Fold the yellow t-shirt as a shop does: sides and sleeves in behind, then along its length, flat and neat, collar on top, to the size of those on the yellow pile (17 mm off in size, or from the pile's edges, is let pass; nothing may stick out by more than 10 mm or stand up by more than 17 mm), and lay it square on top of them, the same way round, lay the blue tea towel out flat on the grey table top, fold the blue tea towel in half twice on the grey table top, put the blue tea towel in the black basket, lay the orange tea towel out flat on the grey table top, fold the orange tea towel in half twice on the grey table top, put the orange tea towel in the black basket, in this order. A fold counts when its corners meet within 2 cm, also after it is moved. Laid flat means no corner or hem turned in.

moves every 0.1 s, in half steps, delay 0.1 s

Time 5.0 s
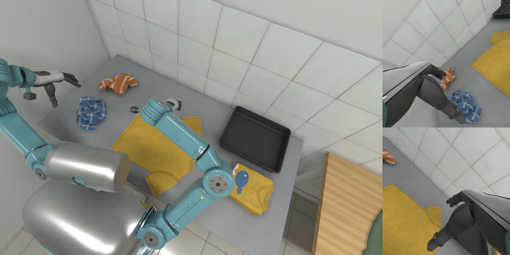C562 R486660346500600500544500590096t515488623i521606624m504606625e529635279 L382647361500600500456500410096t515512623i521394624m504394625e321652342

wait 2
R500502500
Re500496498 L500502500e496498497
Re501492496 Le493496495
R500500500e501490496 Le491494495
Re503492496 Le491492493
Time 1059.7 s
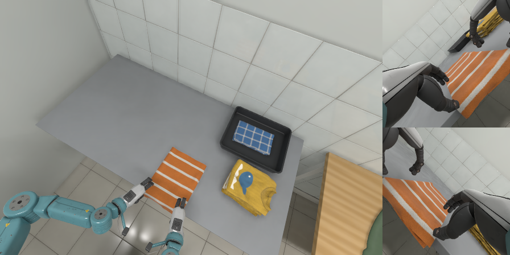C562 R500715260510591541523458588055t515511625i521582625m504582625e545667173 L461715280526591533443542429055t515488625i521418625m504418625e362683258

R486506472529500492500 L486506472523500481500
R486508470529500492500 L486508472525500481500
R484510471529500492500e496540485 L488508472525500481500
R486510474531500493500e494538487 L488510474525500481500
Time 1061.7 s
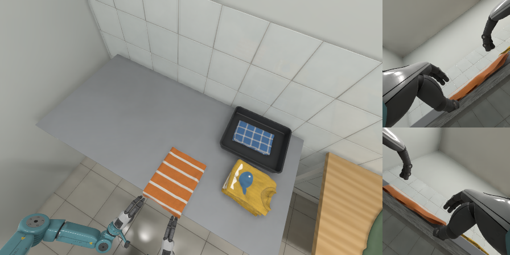C562 R494728248523526594507403525056t515511625i521582625m504582625e533700166 L455728268560526576483596480055t515488625i521418625m504418625e357710240

R503502505502500498500 L503502505500500498500
R504506511504500499500 L505506509503500496500
R506508517506500499500 L508508515507500495500
R509508520510500498500 L511508520509500493500
R511506522510500498500 L511506522509500493500
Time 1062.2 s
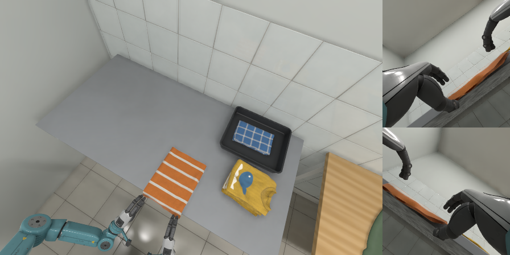C562 R495729250524523594506403522056t515511625i521582625m504582625e532701166 L456729270560523576486597482055t515488625i521418625m504418625e359710240

R511504522510500498500 L511504522507500493500
R509502522510500498500 L511500524507500493500
R511502522508500497500 L511500522507500493500
R511500520507500497500 L509500520507500495500
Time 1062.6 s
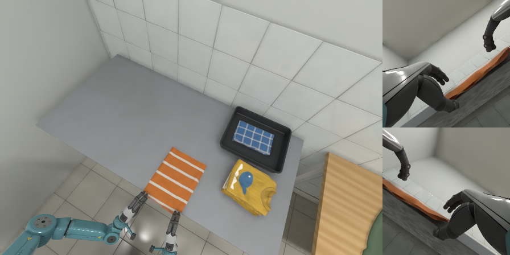C562 R497729255524515596504401514056t515511625i521582625m504582625e529703169 L459729275562515577491599488055t515488625i521418625m504418625e364711239

R508498513506500499500 L506500515
R503498507
R500500502
hold
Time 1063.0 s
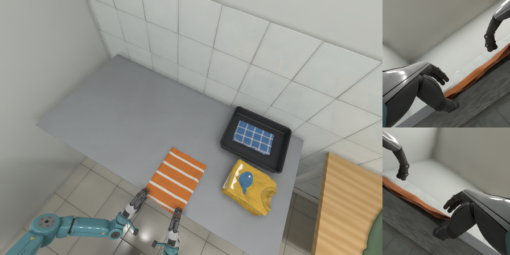C562 R499729258524510596503401510056t515511625i521582625m504582625e527704171 L460729278562511578493599491055t515488625i521418625m504418625e366712240

L500500500
hold
L500500500502500498500
R500500500500502498500
R500502500504502499500 L500502500502500498500
R500502500506500499500 L500500500505498497500
